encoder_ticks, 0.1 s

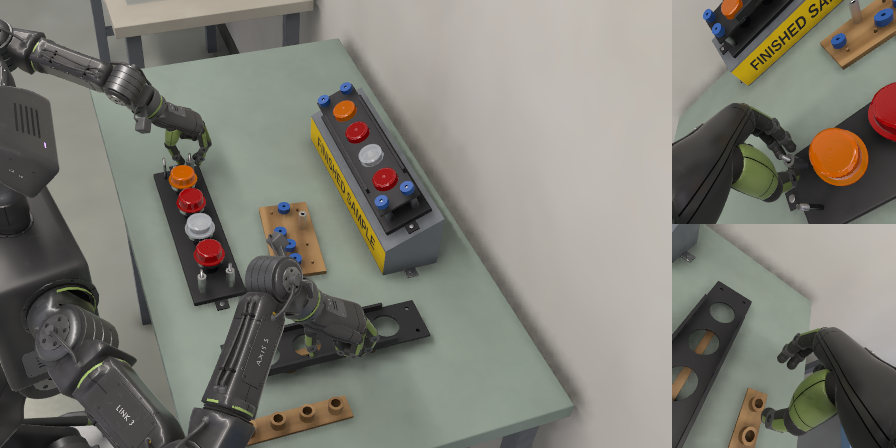R joints 123 83 -93 121 78 -94 54, 401 -393 136, -1 0 -100, 94 -34 -1, 57, tips 15 10 124, 24 83 125, 6 83 125, -10 40 66, -21 39 60. L joints 132 71 -123 130 77 -60 50, 422 238 54, 3 -2 -100, -97 25 -3, 17, tips 15 -29 124, 24 -62 126, 7 -61 125, -10 -43 56, -22 -42 51. Torso joints 301. Base. Camera -95 -1113 1261, 40 60 -70, 86 -51 5
3451,2995,994,3421,2938,978,2658,57,15,10,124,24,83,125,6,83,125,-10,40,66,-21,39,60,3554,2850,654,3530,2924,1370,2613,17,15,-29,124,24,-62,126,7,-61,125,-10,-43,56,-22,-42,51,301,0,0,2048

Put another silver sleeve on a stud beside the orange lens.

3451,2995,994,3421,2938,978,2657,58,15,11,124,24,83,125,6,83,125,-10,40,66,-21,39,60,3577,2830,684,3510,2976,1343,2599,22,15,-27,124,24,-67,125,7,-67,125,-10,-41,62,-21,-40,56,301,0,0,2048
